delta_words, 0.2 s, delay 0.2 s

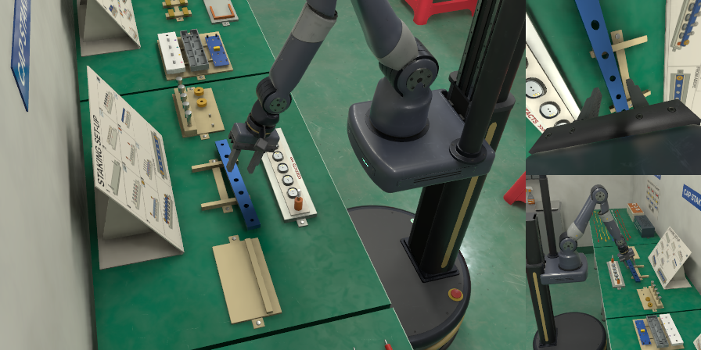R -56 1064 1087, -36 93 -11, -88 -37 -28, 48. Base. Camera 1925, 0 71 71, 100 0 0

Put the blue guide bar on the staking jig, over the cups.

R left 19 up 3 away 19 tipaway 6 tipright 19 B500500500
